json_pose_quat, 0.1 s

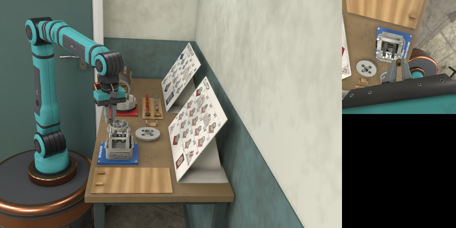R 345 -492 154, 0 0 -100, -95 -30 0, 13. Camera 265 -1710 776, 23 87 -44, 97 -22 7
{"arm": {"position": [0.345, -0.492, 0.154], "rotation": [0.001, -0.808, 0.590, -0.001], "gripper": 0.013}}

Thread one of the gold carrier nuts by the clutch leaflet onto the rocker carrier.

{"arm": {"position": [0.346, -0.492, 0.140], "gripper": 0.000}}
